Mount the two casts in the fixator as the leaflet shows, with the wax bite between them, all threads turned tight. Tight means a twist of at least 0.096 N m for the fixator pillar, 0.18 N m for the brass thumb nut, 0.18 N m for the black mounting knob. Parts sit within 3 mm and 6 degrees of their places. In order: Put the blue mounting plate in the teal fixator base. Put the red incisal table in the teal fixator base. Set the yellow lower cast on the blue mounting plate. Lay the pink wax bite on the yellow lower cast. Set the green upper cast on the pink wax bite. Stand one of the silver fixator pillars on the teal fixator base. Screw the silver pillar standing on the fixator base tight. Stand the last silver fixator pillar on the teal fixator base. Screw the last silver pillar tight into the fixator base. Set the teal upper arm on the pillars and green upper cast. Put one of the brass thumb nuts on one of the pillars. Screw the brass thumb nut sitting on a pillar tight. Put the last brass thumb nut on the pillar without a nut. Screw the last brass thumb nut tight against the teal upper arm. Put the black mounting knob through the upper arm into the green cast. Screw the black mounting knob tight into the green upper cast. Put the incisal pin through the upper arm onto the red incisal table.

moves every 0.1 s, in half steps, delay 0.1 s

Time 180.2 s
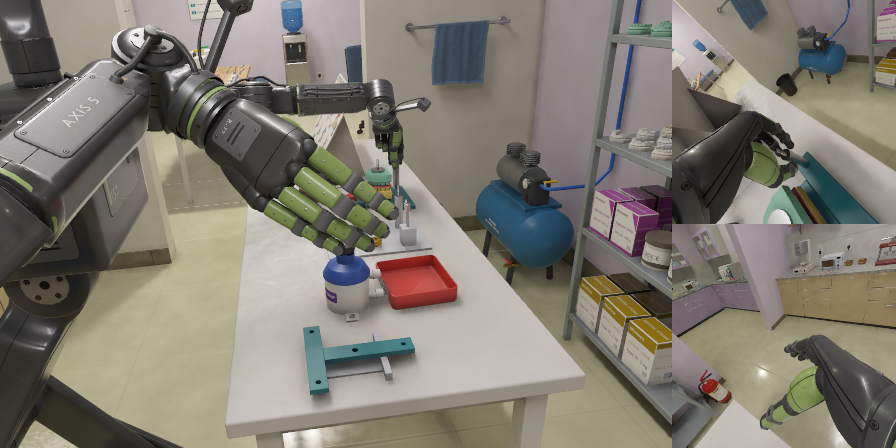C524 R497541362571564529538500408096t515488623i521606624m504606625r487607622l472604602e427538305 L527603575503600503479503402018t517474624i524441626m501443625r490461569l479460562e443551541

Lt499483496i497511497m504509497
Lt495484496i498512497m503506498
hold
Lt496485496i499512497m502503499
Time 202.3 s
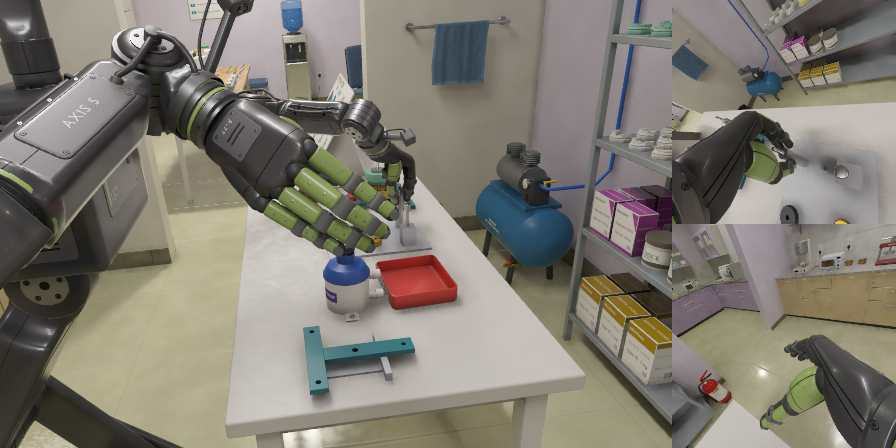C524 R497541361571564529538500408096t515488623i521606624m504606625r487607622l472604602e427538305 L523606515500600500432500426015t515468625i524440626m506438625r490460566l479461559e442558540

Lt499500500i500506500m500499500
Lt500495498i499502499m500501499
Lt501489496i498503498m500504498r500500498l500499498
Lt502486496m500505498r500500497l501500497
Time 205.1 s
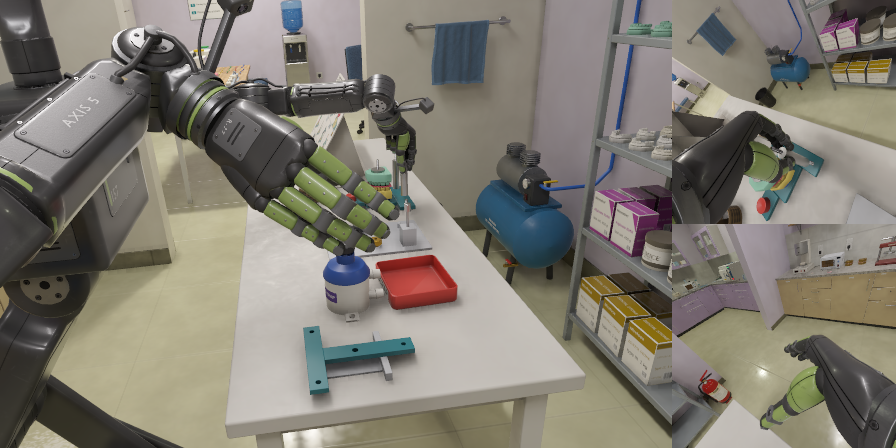C524 R497541362571564529538500408096t515488623i521606624m504606625r487607622l472604602e427538305 L530599547501600500454500411009t515465624i524444625m506439625r490457556l478458550e442552541

L505500481514500502500
L506500485510500500500
hold
L497496500
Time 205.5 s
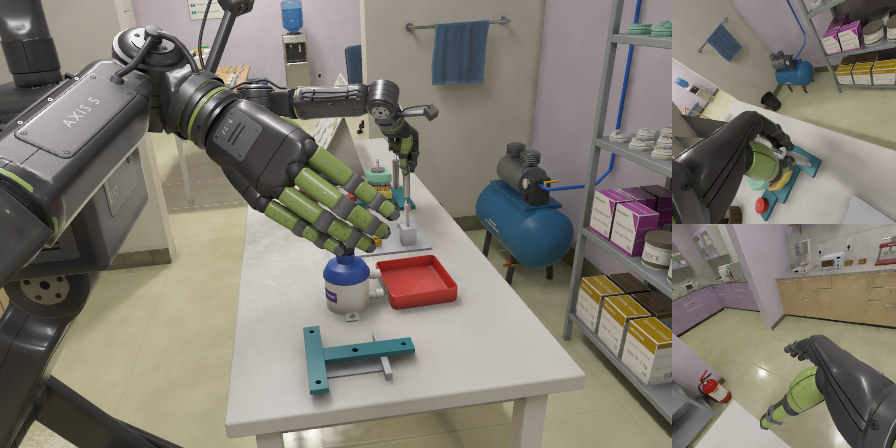C524 R497541361571564529538500408096t515488623i521606624m504606625r487607622l472604602e427538305 L531599545500600507454506411009t515465624i524444625m506439625r490457556l478458550e444553539

hold
Lt501486495m500509496
hold
L497498500
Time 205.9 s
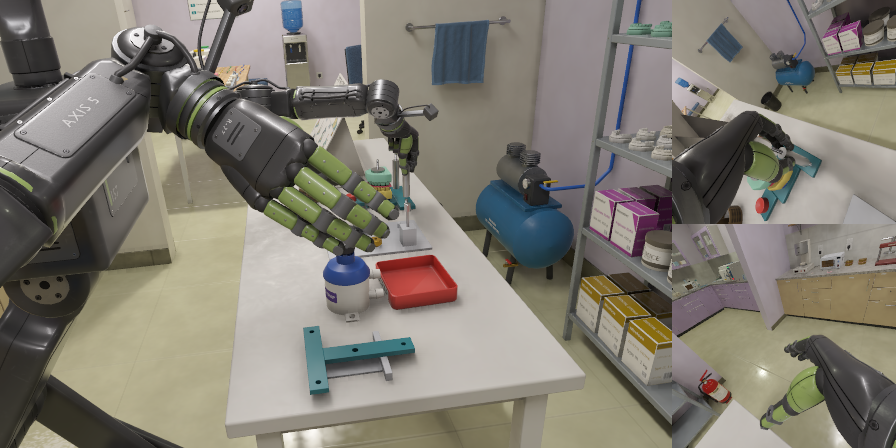C524 R497541362571564529538500408096t515488623i521606624m504606625r487607622l472604602e427538305 L531599545500600507454506411009t515466624i524444625m506439625r490457556l478458550e444553539

L497500500
L497504503
L497506503
L498506501
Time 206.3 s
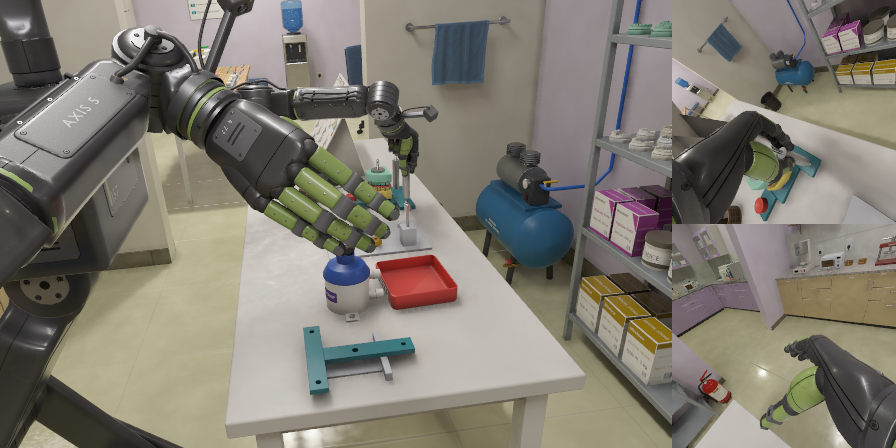C524 R497541361571564529538500408096t515488623i521606624m504606625r487607622l472604602e427538305 L531600545500600507454506411009t515466624i524444625m506440625r490457556l478458550e444553539

L497506500
L497508500
L497508500
L497506500
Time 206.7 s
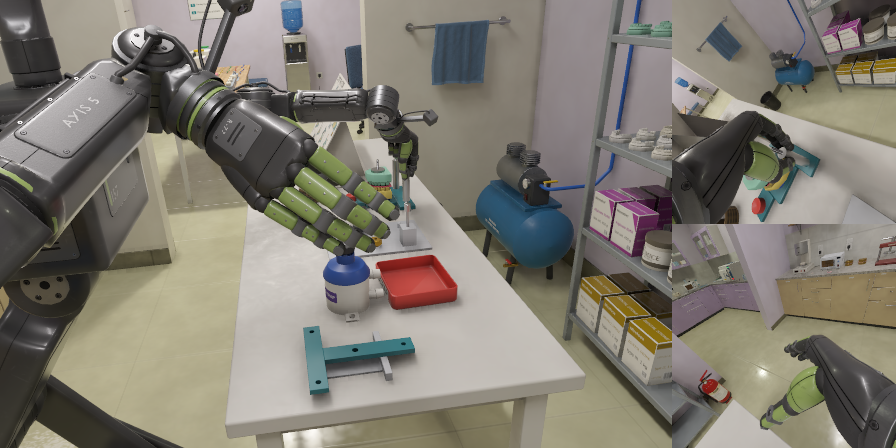C524 R497541361571564529538500408096t515488623i521606624m504606625r487607622l472604602e427538305 L531602545500600507454506411009t515466624i524444625m506440625r490457556l478458550e444554539

L497504500
L497496500
hold
hold
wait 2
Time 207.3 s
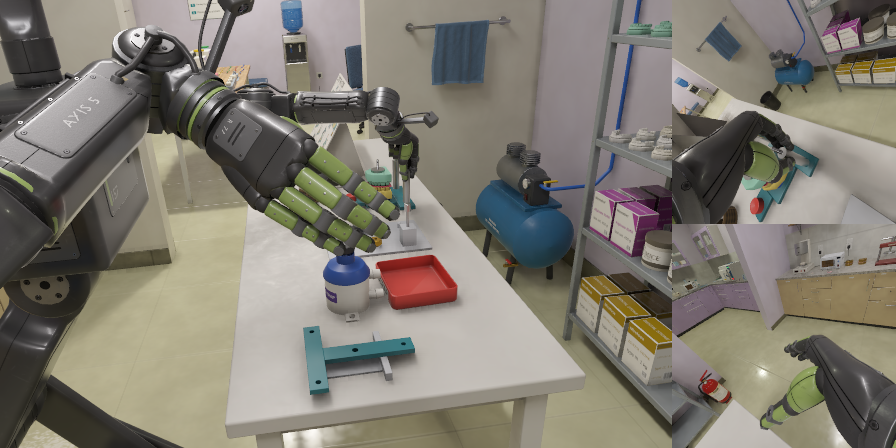C524 R497541362571564529538500408096t515488623i521606624m504606625r487607622l472604602e427538305 L531603545500600507454506411009t515466624i524444625m506440625r490457556l478458551e444554539

hold
Lt500489496i499506498m500506497r500500501l500500501
Lt501502500i503499500m498498500
Lt501505500i504497500m497496500r500501502l500501502
Lt503503500i502496500m496498500r500501502
Lt505501500i499495500m496500500r500501502l501501502
L498498501t506499500i496495500m496503500r500500502
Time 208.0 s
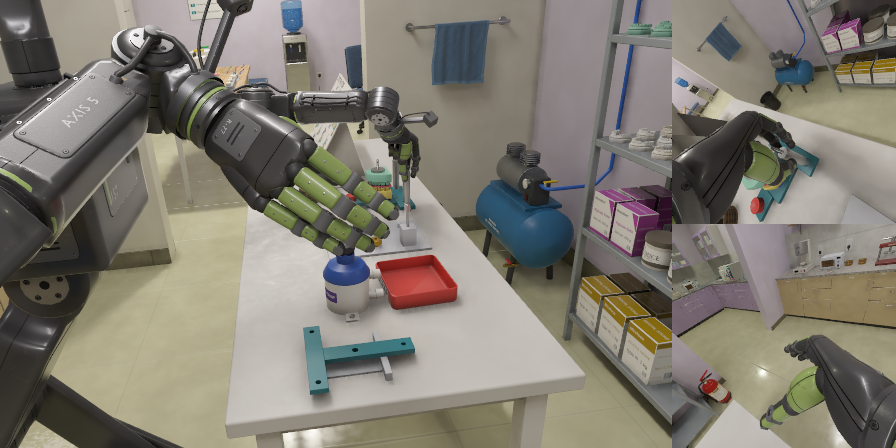C524 R496541361571564529538500408096t515488623i521606624m504606625r487607622l472604602e427538305 L531603545500600507454506411016t518469624i527441625m503437625r490458558l478459553e444554539

Lt505498500i496496500
Lt501494499i496501499m500505499r500500501l500500501
Lt497489498i497508498m503508498r500500501
Lt494485496i497513497m504511496l500500501
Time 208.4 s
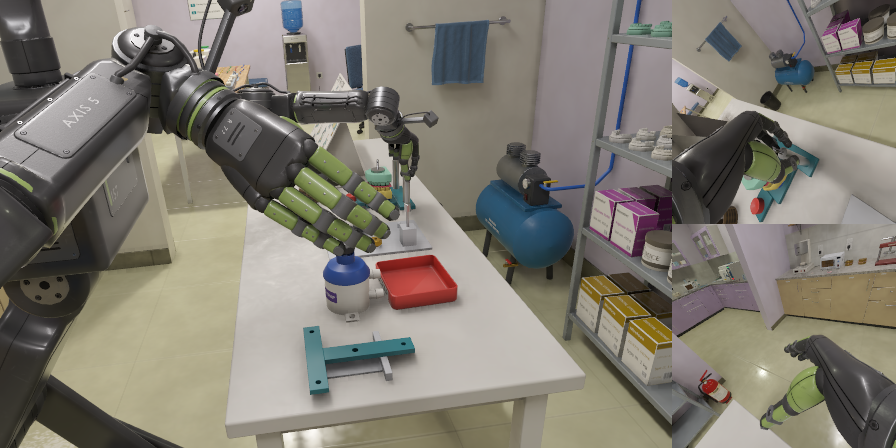C524 R497541361571564529538500408096t515488623i521606624m504606625r487607622l472604602e427538305 L531603545500600507454506411011t522465624i522438625m500441624r490458560l478460554e444554539

Lt491489497i498513497m503507498r500500501
Lm503506498
Li500512496
Lt493488496m503506497
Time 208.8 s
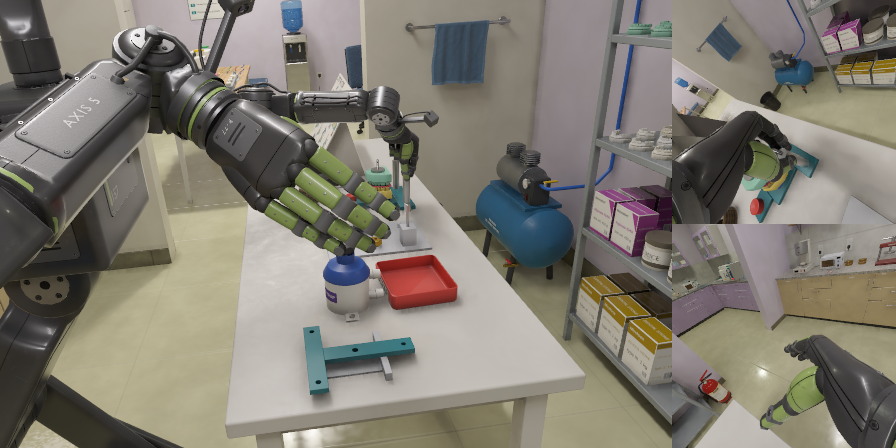C524 R497541361571564529538500408096t515488623i521606624m504606625r487607622l472604602e427538305 L531602545500600507454506411008t518465624i520442625m503442625r490458561l478460555e444554539

Lt494487495i501511497
Lt494486495i501511497m503507496l501500501
Lt495485494i500511497r500500501
L494500502t497484494i499511497m502508495
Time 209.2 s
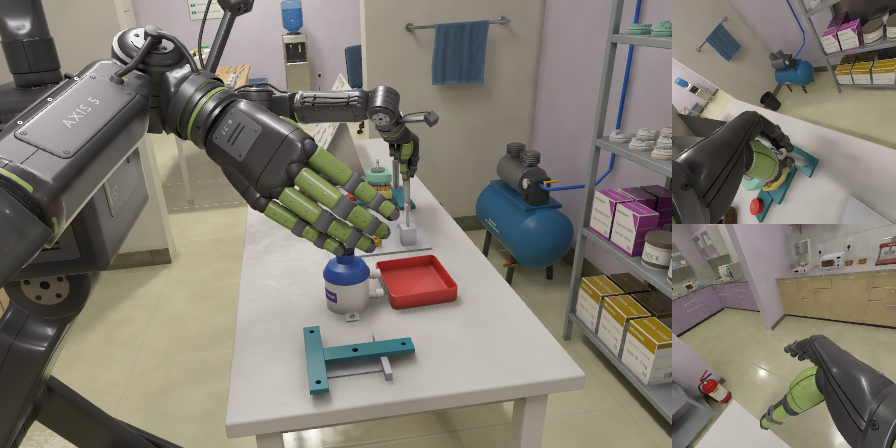C524 R497541361571564529538500408096t515488623i521606624m504606625r487607622l472604602e427538305 L531602545500600507454506411008t513466624i523446625m507439626r490458561l479460555e444554539

hold
Lt500501500i502500500m502500499
Lt501503500i505498500m500497499
Lt501504500i506497501m499496500
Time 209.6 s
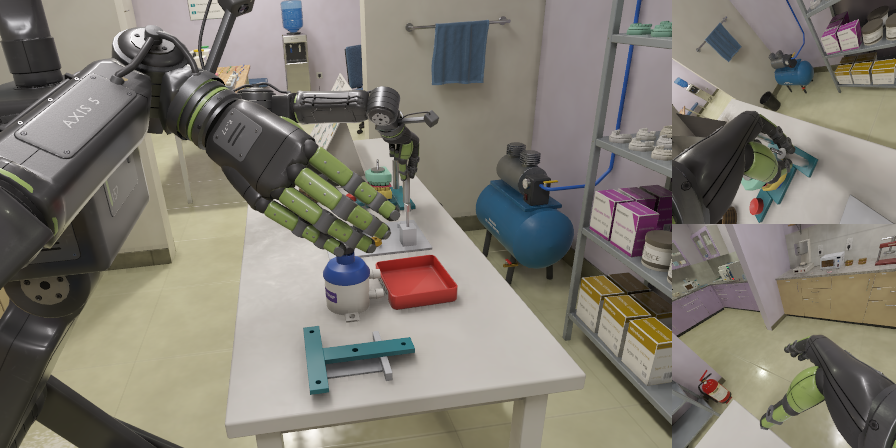C524 R497541361571564529538500408096t515488623i521606624m504606625r487607622l472604602e427538305 L531602545501600507454506411009t510467624i525449625m510437625r490458562l479460556e444554539

Lt502503500i504496501m497498500
Lt506502500i500494500m494500500
Lt510500500i496492500m492504500
Lt510498500i494492500m492505500
